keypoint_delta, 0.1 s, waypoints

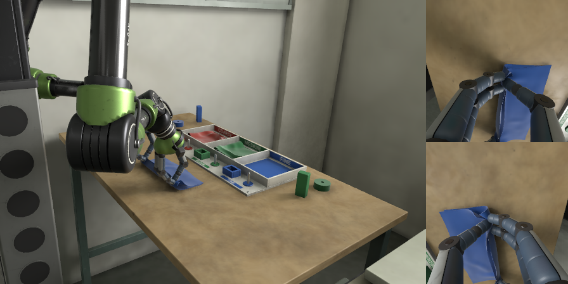R -109 481 943, -2 100 -2, -81 -2 -58, 0, tips 0 -19 143, 12 -6 143, -12 -5 144. L -221 481 1098, -2 100 -1, 81 2 58, 0, tips 0 18 142, 12 5 143, -12 6 143. Base. Camera 513, 1 35 93, 100 -4 0

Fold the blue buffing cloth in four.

R487508489498500500498500500t500520492i500488492m500486492 L484508491501500499501500499t500482492i500512492m500513493 B500500500
